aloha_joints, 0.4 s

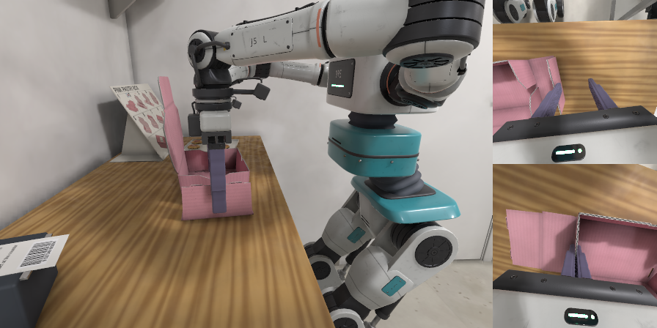R joints 100 9 -107 72 -76 79 -127, 517 -27 17, 0 -1 -100, -13 99 -1, 3. L joints 113 57 -112 98 102 -86 45, 469 325 71, 0 1 -100, -13 99 1, 68. Torso joints 275. Base. Camera 422 813 290, -2 -95 -30, -100 2 -1
[1.979, 0.996, -1.960, 1.702, 1.780, -1.508, 0.788, 0.53, 1.749, 0.158, -1.867, 1.263, -1.321, 1.384, -2.219, 0.02, 0.275, 0.000, 0.000, 0.000]

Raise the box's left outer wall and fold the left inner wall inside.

[1.892, 0.994, -2.012, 1.711, 1.725, -1.381, 0.795, 0.53, 1.743, 0.136, -1.887, 1.252, -1.335, 1.393, -2.208, 0.00, 0.274, 0.000, 0.000, 0.000]
